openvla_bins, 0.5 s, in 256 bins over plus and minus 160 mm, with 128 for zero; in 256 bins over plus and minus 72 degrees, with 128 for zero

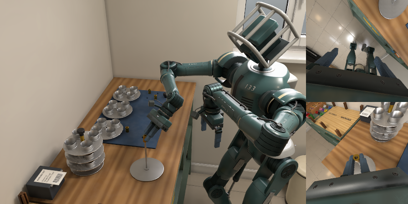R -32 155 1375, -62 79 0, -54 -42 73, 17. L 234 139 1289, 4 86 51, -30 -48 82, 110. Base. Camera 1021, -4 -86 -51

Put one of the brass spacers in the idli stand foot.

127 142 135 131 130 124 0 128 128 128 128 128 128 255 128 128 128
